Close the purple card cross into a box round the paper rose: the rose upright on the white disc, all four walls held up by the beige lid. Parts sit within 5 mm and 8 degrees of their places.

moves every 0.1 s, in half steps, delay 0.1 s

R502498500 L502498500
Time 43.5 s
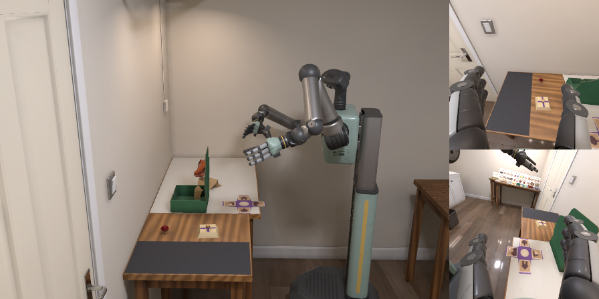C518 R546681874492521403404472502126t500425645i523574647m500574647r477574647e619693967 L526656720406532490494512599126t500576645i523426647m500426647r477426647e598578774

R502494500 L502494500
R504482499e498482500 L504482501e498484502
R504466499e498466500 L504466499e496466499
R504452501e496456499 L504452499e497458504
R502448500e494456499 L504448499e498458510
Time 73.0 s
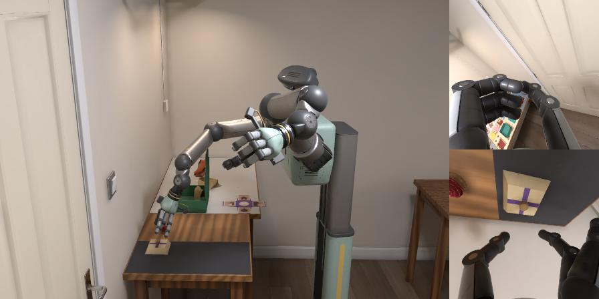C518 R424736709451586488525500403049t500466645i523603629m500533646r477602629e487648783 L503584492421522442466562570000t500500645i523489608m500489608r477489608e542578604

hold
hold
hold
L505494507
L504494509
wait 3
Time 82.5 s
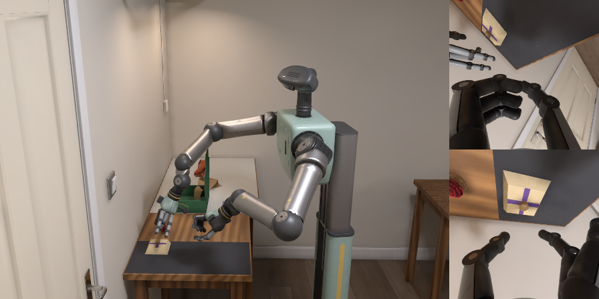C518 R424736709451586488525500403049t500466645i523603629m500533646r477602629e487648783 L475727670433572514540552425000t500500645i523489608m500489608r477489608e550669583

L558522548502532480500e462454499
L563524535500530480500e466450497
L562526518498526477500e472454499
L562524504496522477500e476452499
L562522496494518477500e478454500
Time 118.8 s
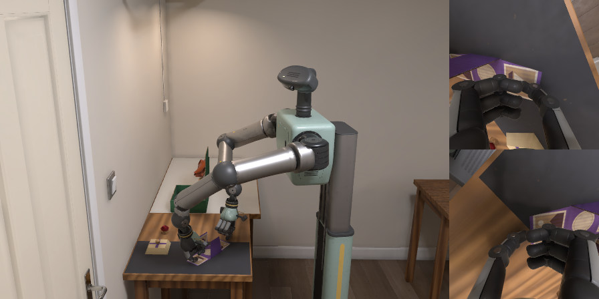C518 R503761727487598484441479422000t500500645i523511608m500512609r477511608e503671810 L467762681521594527442534426000t500498644i523489608m500489608r477489608e503645628

R502506500 L504508501e501516504
Lt500503502e499512506
Lt500504503
Rt500497502 Lt500505503
R500502498t500496502 Lt500506504
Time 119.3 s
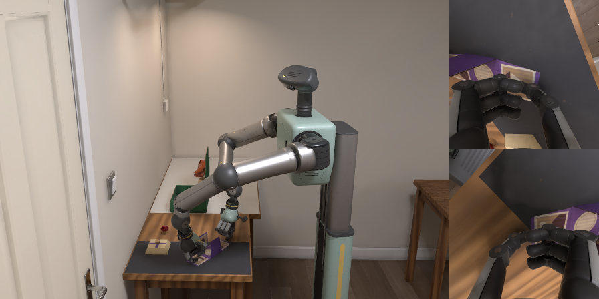C518 R503762727487598483441479422000t500502644i523511608m500512609r477511608e504671810 L467762681521594527442534426000t500496643i523489608m500489608r477489608e503646628

R497502493 Lt500507504
R494502489 Lt500508504
R490500486t500496503 Lt500508505
R489494484t500496503 Lt500509505
R492484488t500496503
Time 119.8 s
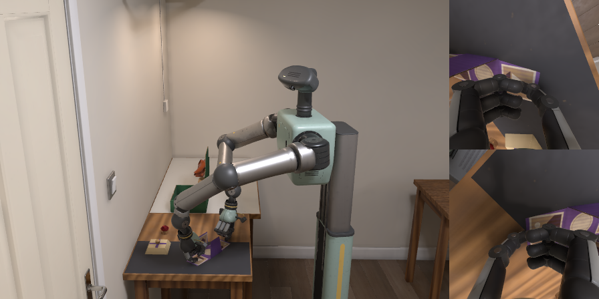C518 R501761724487598483441479422000t500498646i523511608m500512609r477511608e502671807 L467762681521594527442534426000t500497644i523489608m500489608r477489608e503646628

R494474491 Lt500510505
R494468491e484478489
R492464488500500500500 Lt500511505
R490462486t500504498
R487462481t500506497 Lt500512505
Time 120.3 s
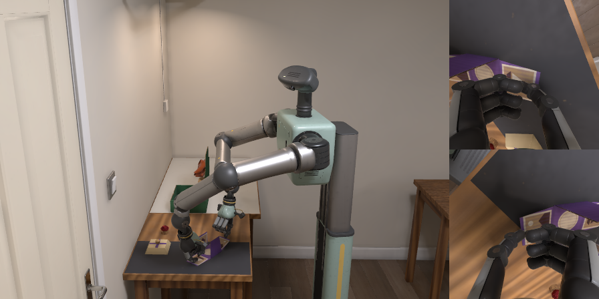C518 R499752722488598484441479422001t500493649i523511608m500512609r477511608e499667804 L467762681521594527442534426000t500498644i523489608m500489608r477489608e503646628

R484466477495500503500t500507496
R481468472490500508500t500509496 Lt500512506
R477474469486500511500t500508496
R474480466481500513500t500509496
R473492462479500514500t500510495 Lt500511505
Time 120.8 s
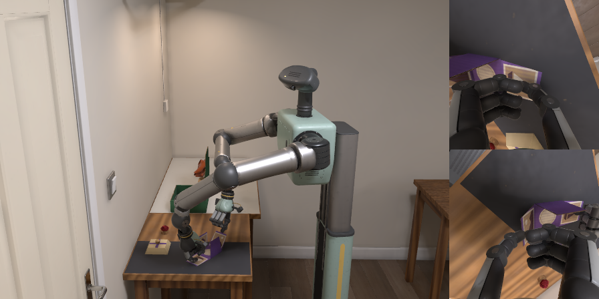C518 R494744715480594473444466425000t500501644i523511608m500512609r477511608e498664806 L467762681521594527442534426000t500500645i523489608m500489608r477489608e503646628

R474506464481500515500t500507497
R481526472481500515500
R486538477481500513500t500502500
R489536482479500514500t500500501 Lt500513506
R489526484476500518500t500499501e541526541
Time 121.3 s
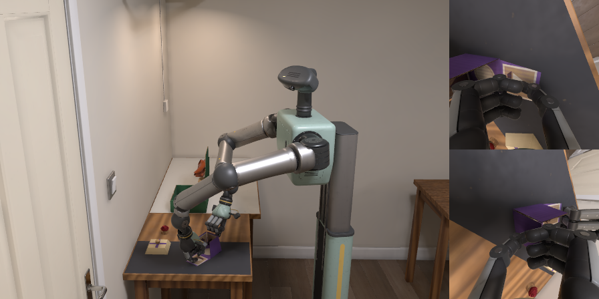C518 R489751707470586459448449432000t500505643i523511608m500512609r477511608e506673813 L467762681521594528442535426000t500499644i523489608m500489608r477489608e503646628

R490520486476500518500t500498501 Lt500514506
R488516488478500518500t500497502
R490516490483500513500t500496502
R494518491491500506500
R495520493495500503500t500497501
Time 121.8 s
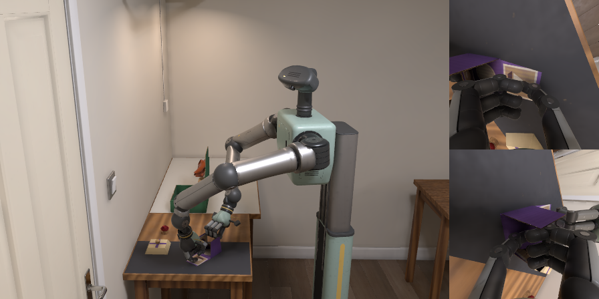C518 R486757704459574446455433441000t500501645i523511608m500512609r477511608e513678818 L467762681521594528442535426000t500499645i523489608m500489608r477489608e503646628

R497518493497500504500t500497501
R499518494497500504500 Lt500514506
R499516494
R499514496498500500500t500498501 L505502497498500502500
R498512498 L500494492495500503500
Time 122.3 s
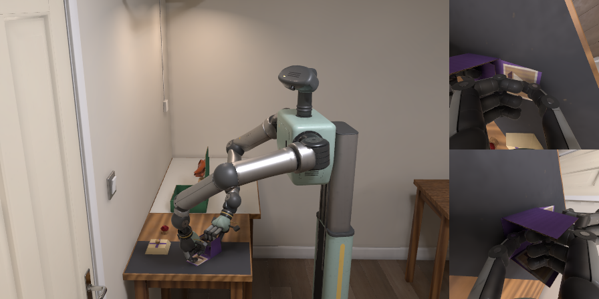C518 R485760703458572445456431443000t500502644i523511608m500512609r477511608e515681817 L467761681520594527442534426000t500502646i523489608m500489608r477489608e503646628

L485492473489500506500
Rt500495502 L471494458484500511500
Rt500494503 L473506462486500511500t500509503e500508502
Rt500493503 L486516477491500506500t500505501e504520503
R498508498 L500516492495498503500t500501500
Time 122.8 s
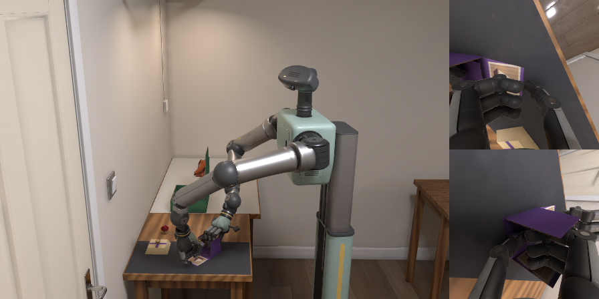C518 R485761703459572445456431443000t500503644i523511608m500512609r477511608e515681817 L462761674513598517440522423000t500503646i523489608m500489608r477489608e503645628

Rt500492503 L507512503t500503501
Rt500491504 L514502511t500503502
L516494513
Rt500490504 L510482510t500502501
R500510500500500502500 L507472507t500499500
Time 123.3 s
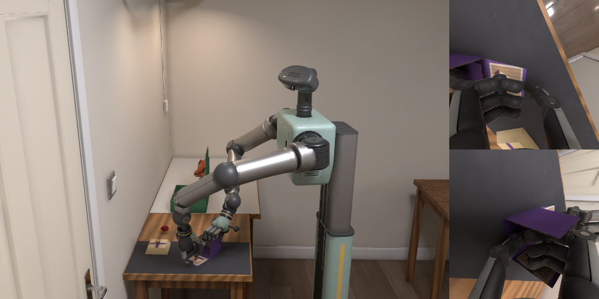C518 R485761702459572445456431442000t500503644i523511608m500512609r477511608e515681817 L464760676513598517440521422000t500506648i523489608m500489608r477489608e503644627

Rt500490504 L509466508
R500510500t500489504 L510468510
L512470512t500495498
Rt500489504 L513472517
Rt500489504 L517474520503502496500t500493497
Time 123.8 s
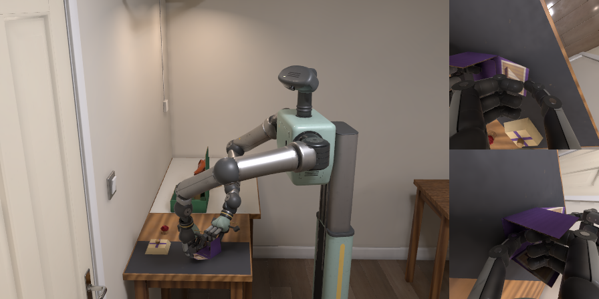C518 R485760702458572445457431443000t500501644i523511608m500512609r477511608e515681817 L465751678512598516441520422002t500508649i523489608m500489608r477489608e503639624

Rt500489504 L518476522507502493500t500492496
Rt500489504 L520482524512500490500t500491496
Rt500488504 L523486527514500489500t500490495
L525490529516502489500t500490495
L525496529517502487500t500491496
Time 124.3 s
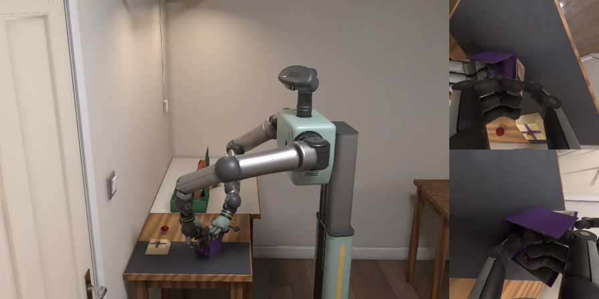C518 R485760702458572445457430443000t500501645i523511608m500512609r477511608e515681817 L470745685520594527442534426000t500497643i523489608m500489608r477489608e504637622

R502508502498500502500 L521504527517500487500t500494498
R503502505495500503500 L518510524517500487500
R509496508493500505500t500489504 L517526518519500485500t500499500
R513490515490500508500 L514538513517500487500
R518484522493500507500 L502524498500500500500t500501501
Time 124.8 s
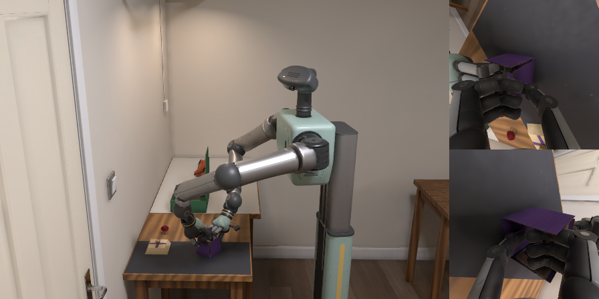C518 R486758704455567441460426447001t500492648i523511608m500512609r477511608e518682820 L474751690531586539447550432000t500494642i523489608m500489608r477489608e505646623

R521482528495500503500t500494502 L489502482481500515500t500502502
R526490532t500498501e513486527 L479494470473500521500t500505503
R528500532502500500500t500501500 L475502463472500521500t500505503e491472515
R523506529504500499500t500508498 L477512469476500518500t500504502e490482520
R518508524505500497500t500510497 L486518479483500515500
